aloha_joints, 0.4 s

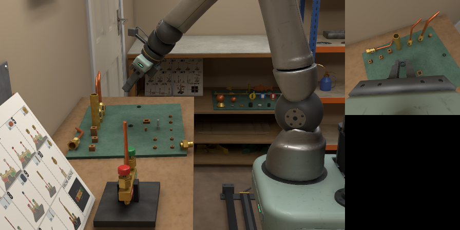R joints 20 10 -16 121 51 20 -65, 503 -262 154, 60 -15 -79, -24 -97 0, 16. Torso joints 477. Base. Camera 291 1065 549, 5 -94 -35, -100 -5 -2
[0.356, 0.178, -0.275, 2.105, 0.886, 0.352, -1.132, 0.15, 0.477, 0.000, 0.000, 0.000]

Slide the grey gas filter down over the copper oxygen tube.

[0.088, -0.033, -0.279, 2.244, 0.258, 0.280, -0.352, 0.00, 0.477, 0.000, 0.000, 0.000]
